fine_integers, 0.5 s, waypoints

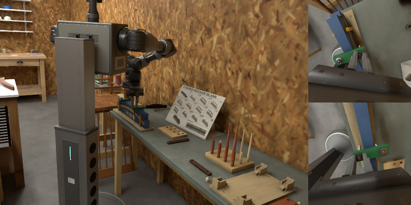R 353 -120 148, 0 0 -100, 77 -64 0, 20. L 547 20 148, 0 0 -100, 33 -94 0, 14. Base. Camera -1223 -903 667, 89 36 -27, 39 -92 5
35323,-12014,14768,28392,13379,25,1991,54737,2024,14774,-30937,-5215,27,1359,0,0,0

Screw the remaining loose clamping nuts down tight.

35298,-11997,14830,28420,13323,20,0,54724,2027,14853,-30944,-5189,40,0,0,-1,-1
